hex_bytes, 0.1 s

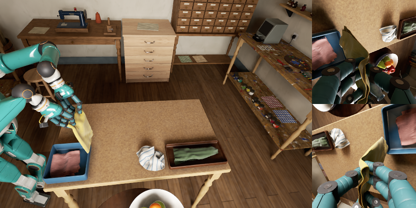R -344 674 550, 47 87 15, -88 47 5, 0, tips 0 -7 146, 12 6 148, -12 5 147. L -338 674 628, 45 87 -22, 88 -47 -4, 0, tips 0 7 146, 12 -4 147, -12 -5 148. Base. Camera 1000, 5 69 72, 100 -7 0

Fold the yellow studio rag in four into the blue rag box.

800800800800800800FFF800800800800800800800800800800800800800800800FF780080080080080080080080080083776A833
